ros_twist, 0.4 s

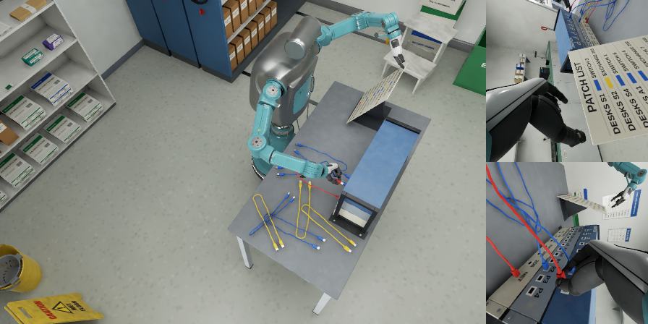R 565 -408 1018, 61 0 -80, 0 100 0, 3, tips 17 33 124, 16 58 125, 6 45 62. L 539 326 1181, 50 27 -82, -48 88 0, 46, tips 15 -5 124, 15 -88 126, 6 -44 74. Base. Camera 739 -1249 2526, -36 39 -85, 82 57 -9

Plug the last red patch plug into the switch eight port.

right_twist: {linear: {x: 0.005, y: 0.001, z: 0.000}, angular: {x: 0.00, y: 0.02, z: 0.02}}
right_gripper: {position: 0.000}
right_thumb: {thumb_x: -0.003, thumb_y: 0.000, thumb_z: 0.000}
right_index: {index_x: 0.001, index_y: -0.003, index_z: -0.003}
right_middle: {middle_x: 0.000, middle_y: 0.000, middle_z: 0.000}
left_twist: {linear: {x: 0.000, y: 0.000, z: 0.000}, angular: {x: 0.00, y: 0.00, z: 0.00}}
left_gripper: {position: 0.046}
left_thumb: {thumb_x: 0.000, thumb_y: 0.000, thumb_z: 0.000}
left_index: {index_x: 0.000, index_y: 0.000, index_z: 0.000}
left_middle: {middle_x: 0.000, middle_y: 0.000, middle_z: 0.000}
cmd_vel: {linear: {x: 0.000, y: 0.000}, angular: {z: 0.000}}
